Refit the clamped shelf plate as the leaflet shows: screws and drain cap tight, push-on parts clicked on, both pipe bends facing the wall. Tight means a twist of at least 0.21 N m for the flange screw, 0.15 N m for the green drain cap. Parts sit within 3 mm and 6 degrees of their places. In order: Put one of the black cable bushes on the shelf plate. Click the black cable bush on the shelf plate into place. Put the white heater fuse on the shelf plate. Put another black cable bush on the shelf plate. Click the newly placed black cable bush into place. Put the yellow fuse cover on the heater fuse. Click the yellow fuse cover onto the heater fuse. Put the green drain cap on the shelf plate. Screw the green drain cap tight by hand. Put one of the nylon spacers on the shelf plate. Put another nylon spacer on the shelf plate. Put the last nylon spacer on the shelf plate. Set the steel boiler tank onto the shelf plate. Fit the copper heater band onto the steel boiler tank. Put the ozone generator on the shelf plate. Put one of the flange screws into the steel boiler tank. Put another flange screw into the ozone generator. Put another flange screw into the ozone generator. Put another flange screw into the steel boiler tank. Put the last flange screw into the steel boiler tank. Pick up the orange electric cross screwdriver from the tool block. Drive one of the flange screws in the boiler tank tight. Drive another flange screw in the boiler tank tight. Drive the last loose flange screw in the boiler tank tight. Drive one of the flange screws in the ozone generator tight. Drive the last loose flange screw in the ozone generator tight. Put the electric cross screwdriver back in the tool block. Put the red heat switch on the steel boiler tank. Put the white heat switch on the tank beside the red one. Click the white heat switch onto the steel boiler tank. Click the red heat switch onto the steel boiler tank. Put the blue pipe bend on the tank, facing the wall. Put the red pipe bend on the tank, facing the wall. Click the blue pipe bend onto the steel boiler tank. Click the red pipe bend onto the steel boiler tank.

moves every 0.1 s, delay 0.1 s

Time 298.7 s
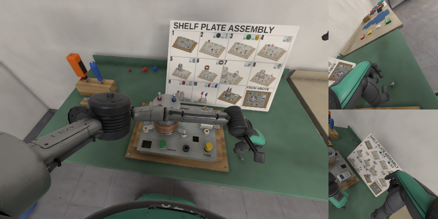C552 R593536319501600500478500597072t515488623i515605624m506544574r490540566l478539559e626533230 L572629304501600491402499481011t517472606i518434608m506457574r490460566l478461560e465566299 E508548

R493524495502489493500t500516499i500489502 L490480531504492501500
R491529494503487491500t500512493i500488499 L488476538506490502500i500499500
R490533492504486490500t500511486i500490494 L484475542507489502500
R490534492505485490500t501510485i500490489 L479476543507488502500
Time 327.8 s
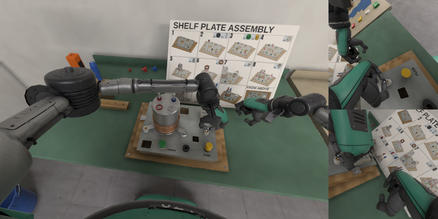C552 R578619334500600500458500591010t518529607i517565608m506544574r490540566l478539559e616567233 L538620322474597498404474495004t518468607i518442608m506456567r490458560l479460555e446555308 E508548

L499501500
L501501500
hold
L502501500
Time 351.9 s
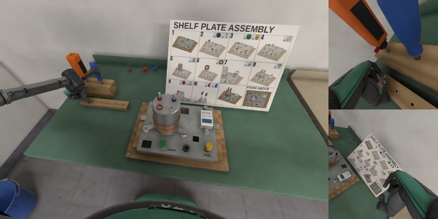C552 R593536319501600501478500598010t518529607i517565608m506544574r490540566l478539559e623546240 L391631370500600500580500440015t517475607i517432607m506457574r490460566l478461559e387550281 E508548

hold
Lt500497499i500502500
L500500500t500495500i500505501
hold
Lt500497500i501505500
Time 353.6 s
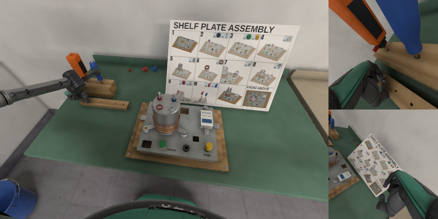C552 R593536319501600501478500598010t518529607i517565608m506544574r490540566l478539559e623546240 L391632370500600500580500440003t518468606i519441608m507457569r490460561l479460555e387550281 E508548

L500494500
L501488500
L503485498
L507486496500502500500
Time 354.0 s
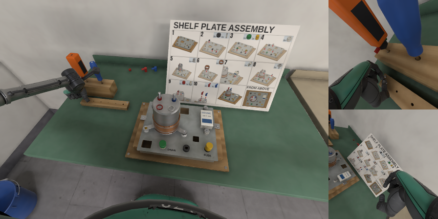C552 R593536319501600501478500598010t518529607i517565608m506544574r490540566l478539559e623546240 L392630370500600500580500440003t518468607i519441608m507457568r490459560l478459554e386549280 E508548

L515489491500505500500
L525493486500508500500
L534495480500511500500
L541495476500513500500
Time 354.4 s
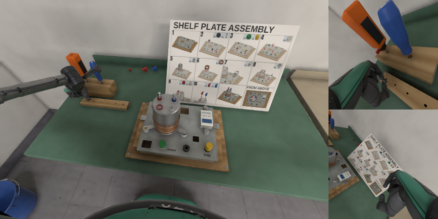C552 R593536319501600501478500598010t518529607i517565608m506544574r490540566l478539559e623546240 L398625367499600500576500435003t518468607i519441608m507457568r490459560l478459554e384547278 E508548

L544494474499514500500e494494493
L545494474499514499500e496495495
L545493474500514499500e498497497
L546493474500515500500
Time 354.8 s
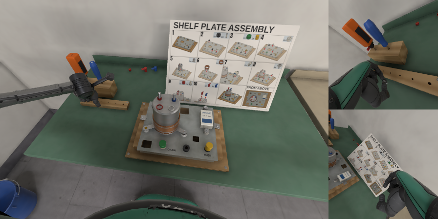C552 R593536319501600501478500598010t518529607i517565608m506544574r490540566l478539559e623546240 L416623357499600500561500421003t518468607i519441608m507457568r490459560l478459554e382545275 E508548

L546494474499515500500
L545494474499514500500
L545494474500514499500
L546494474500515499500
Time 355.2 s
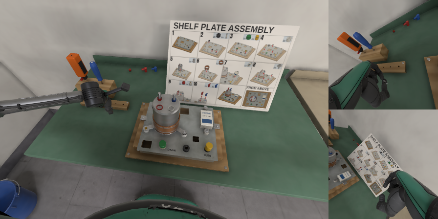C552 R593536319501600501478500598010t518529607i517565608m506544574r490540566l478539559e623546240 L436621346499600500543500410003t518468607i519441608m507457568r490459560l478459554e382546275 E508548

L546494474499515500500
L546493474499514500500e511505514
L545494474500514500500e513505516
L544494475500514500500
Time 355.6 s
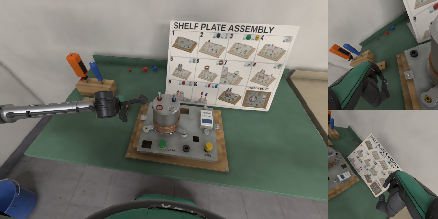C552 R593536319501600501478500598010t518529607i517565608m506544574r490540566l478539559e623546240 L455618335499600500523500403003t518468607i519441608m507457568r490459560l478459554e385549279 E508548

L540495477499513500500
L533496481500511500500
L521503488500507499500
L510508494
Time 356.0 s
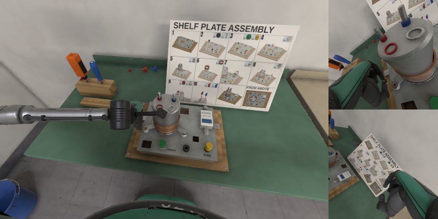C552 R593536319501600501478500598010t518529607i517565608m506544574r490540566l478539559e623546240 L472616326499600500505500400003t518468607i519441608m507457568r490459560l478459554e391553285 E508548

L503507498
L501503499500501500500
L500500500
L500499500500500500500
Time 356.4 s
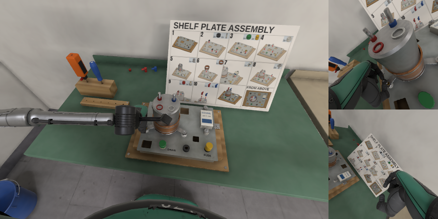C552 R593536319501600501478500598010t518529607i517565608m506544574r490540566l478539559e623546240 L475619325499600500502500400003t518468607i519441608m507457568r490459560l478459554e393554286 E508548

hold
hold
L500502501
L500504502
hold
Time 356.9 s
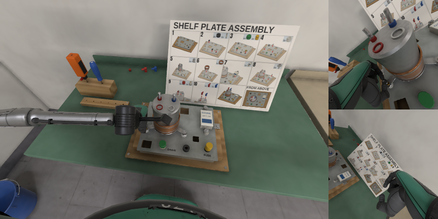C552 R593536319501600501478500598010t518529607i517565608m506544574r490540566l478539559e623546240 L475619325499600500502500400003t518468607i519441608m507457568r490459560l478459554e393554286 E508548

hold
hold
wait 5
L499500498507500500500
L499501497515500500500
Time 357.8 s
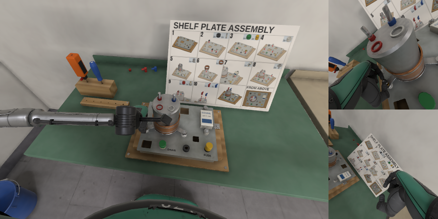C552 R593536319501600501478500598010t518529607i517565608m506544574r490540566l478539559e623546240 L475620325499600500502500400003t518468607i519441608m507457568r490459560l478459554e393555286 E508548

L499501496518500500500
L500501497517500500500e502508498
L501501498511500500500
L501501499
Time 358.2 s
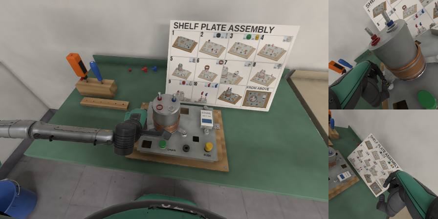C552 R593536319501600501478500598010t518529607i517565608m506544574r490540566l478539559e623546240 L475620325498597522501522403003t518468607i519441608m507457568r490459560l478459554e393558284 E508548

L500502500
hold
L499502499
Lt499498498m500499499
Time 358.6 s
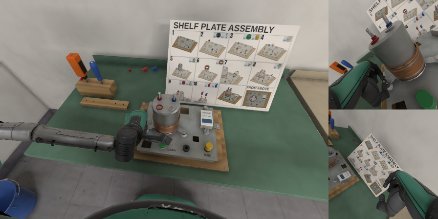C552 R593536319501600501478500598010t518529607i517565608m506544574r490540566l478539559e623546240 L475620325498596526501526404003t518468606i519441608m507457568r490459560l478459554e394559285 E508548

L499502498
hold
L500502498
L500502499499500500500
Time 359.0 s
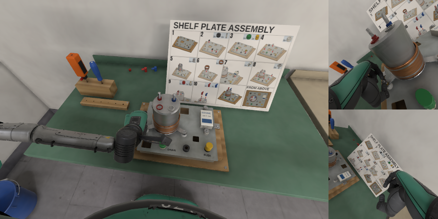C552 R593536319501600501478500598010t518529607i517565608m506544574r490540566l478539559e623546240 L475620324498596526501526404004t518467606i519441608m506456567r490459560l478459554e393559284 E508548

L499501500494500500500
L499500502488500500500
L500500503486500500500
L500500503486500500500
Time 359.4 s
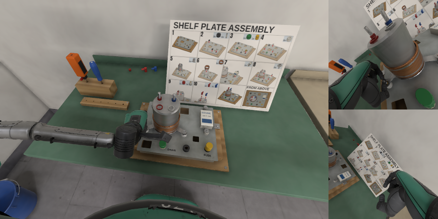C552 R593536319501600501478500598010t518529607i517565608m506544574r490540566l478539559e623546240 L475621324498598518502518402004t518467606i519441608m506456567r490459560l478459554e393558284 E508548

L500500503489500500500
L500500503492500500500
L500499502496500500500
hold
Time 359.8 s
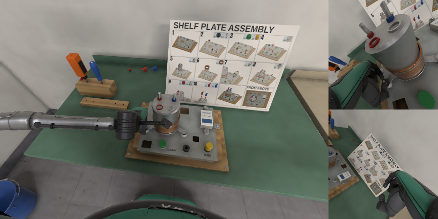C552 R593536319501600501478500598010t518529607i517565608m506544574r490540566l478539559e623546240 L475621325499600501502501400004t518467606i519441609m506456567r490459560l478459554e393556286 E508548

hold
L500500500500500500500
hold
L500501500
L500502500
L500504499
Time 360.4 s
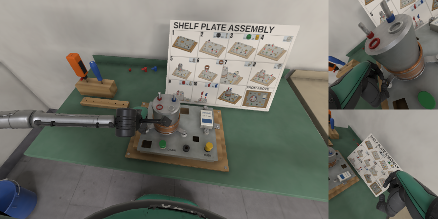C552 R593536319501600501478500598010t518529607i517565608m506544574r490540566l478539559e623546240 L475621325499600500502500400004t518467606i519441609m506456567r490459560l478459554e393555286 E508548

L500504499499500500500t499499499i500504498
Lt500499500i500501500
Lt500501500i500499500
Lt500501499i500498500
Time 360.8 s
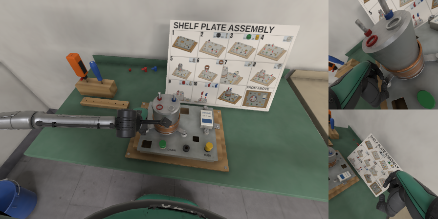C552 R593536319501600501478500598010t518529607i517565608m506544574r490540566l478539559e623546240 L475623325499600499502499400004t517468607i518442608m507456567r490459560l478459554e394556286 E508548

Lt500503500i500497500
Lt500503500i500497500
Lt500504500i500496500
Lt500501500i499496500m500501503r500500502l500501502
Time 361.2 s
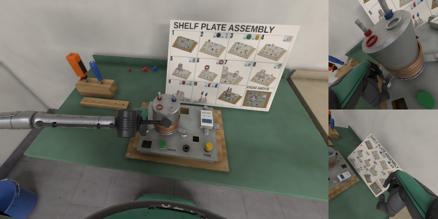C552 R593536319501600501478500598010t518529607i517565608m506544574r490540566l478539559e623546240 L475623325499600499502499400008t517470607i519439608m507456567r490459560l478459554e394556286 E508548

Lm500501505r500501504l501502503
Lm500500505r500501504
L500498500t500497500i500504500m500500504r500500504l500500503
L500487500t500495500i501506500
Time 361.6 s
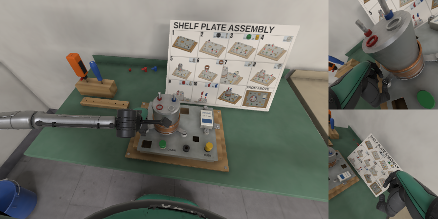C552 R593536319501600501478500598010t518529607i517565608m506544574r490540566l478539559e623546240 L475622325499600499502499400010t518471607i518435608m506457572r491460564l479461557e394556286 E508548

L500476501501500500500l500500502e497488502
L500475501i501506500
L500482500t500498500i500506500
L499491500i500506500
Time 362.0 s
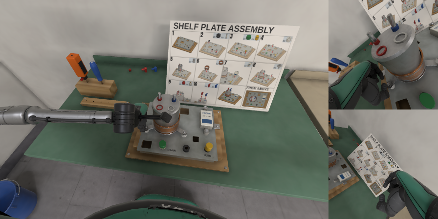C552 R593536319501600501478499598010t518529607i517565608m506544574r490540566l478539559e623546240 L475615325499600500502500400002t518467607i519441609m507457574r491460566l479461560e393553287 E508548

Lt500497500i501506499
Lt500497500
Lt500496499i500502499
hold
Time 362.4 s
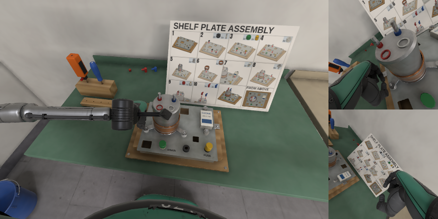C552 R593536319501600501478500598010t518529607i517565608m506544574r490540566l478539559e623546240 L475613325499600500502500400000t518464607i519449608m507457574r491460566l479461560e392552286 E508548

Lt500501503i499495506m499500504
Lt501516515i497479516m499496521r500503511l500501504
Lt500534518i499461517m497475542r497489540l501499526
Lt498543512i501458509m497452544r496453553l497476546
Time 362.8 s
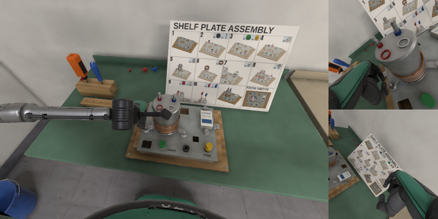C552 R593536319501600501478500598010t518529607i517565608m506544574r490540566l478539559e623546240 L475613325499600500502500400002t518466612i518441617m506457581r491461569l479462561e392552287 E508548

Lt499530503i505468500m499444527r495436539l492441538
Lt498516498r498447513l492441515
Lt499508498m501482500r502480500l497461495
Lr502491499l500487495
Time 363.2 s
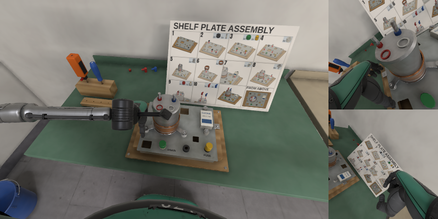C552 R593536319501600501478500598010t518529607i517565608m506544574r490540566l478539559e623546240 L475613325499600500502500400095t517508624i521396625m504400626r486402623l472411609e392552287 E508548

Ll501495498
Lm500499500l500497498
L499499501500499500500t499492502i500502501m500503500r500502499l500501501
L493494507500496500500t499487501i500508501m500509500r500508500l500505503
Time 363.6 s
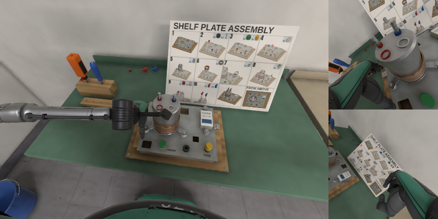C552 R593536319501600501478500598010t518529607i517565608m506544574r490540566l478539559e623546240 L475613325499600500502500400096t516513623i521394624m504394625r487394622l472398603e392552287 E508548

L485489515500492500500t500485501i500511501m500512500r500511500l500509504
L476484524500488500500i500512500m500512500r500512500l500508504
L470481530500484500500i500504500m500505500r500504500l500502501
L466478534500482500500i500504500m500504500r500504500l500502501
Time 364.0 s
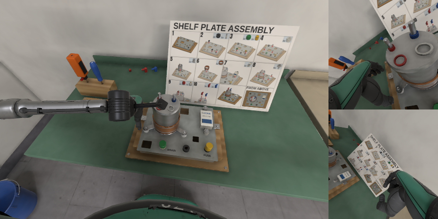C552 R593536319501600501478500598010t518529607i517565608m506544574r490540566l478539559e623546240 L469609331499600500512500401075t515497624i521407626m504407625r488405622l472406607e390550285 E508548

L465477535500482500500t500495500i500502500m500501500r500503500
L465476536500482500500t500499500i500501500m500502500r500501500l500501500
L465476535500481500500t500501500i500501500r500501500l500501500e500488503
L465476535500481501500e501488505
